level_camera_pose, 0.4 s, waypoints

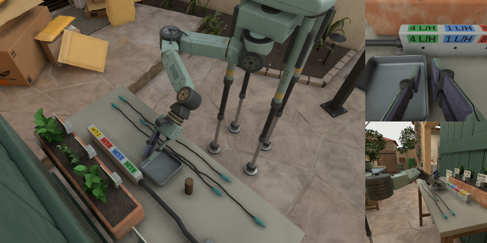R -123 814 500, -58 57 -58, -70 0 71, 18. Base. Camera 1709, 0 78 62, 100 0 0
R469704375442557442430500571018 B500500500

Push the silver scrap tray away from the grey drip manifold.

R470706373442557442430500571018
